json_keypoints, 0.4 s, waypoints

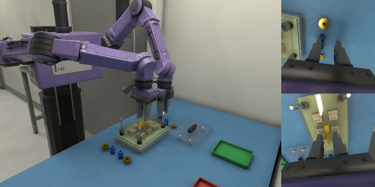R 535 103 101, 1 0 -100, -99 -16 -1, 26. L 490 271 54, 0 0 -100, -16 99 0, 34. Base. Camera 1050 -369 457, -70 62 -35, 66 75 1
{"right": {"points": [534.8, 103.1, 220.6, 558.3, 106.6, 100.7, 512.7, 99.3, 100.5]}, "left": {"points": [490.0, 270.8, 174.1, 486.0, 297.3, 54.0, 494.5, 244.2, 54.1]}, "base": [0.0, 0.0, 0.000]}

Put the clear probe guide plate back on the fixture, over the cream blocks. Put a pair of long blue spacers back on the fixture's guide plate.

{"right": {"points": [548.9, 55.4, 261.0, 575.2, 49.5, 141.0, 523.3, 61.8, 140.9]}, "left": {"points": [492.5, 253.0, 174.4, 488.5, 279.5, 54.4, 497.0, 226.4, 54.5]}}
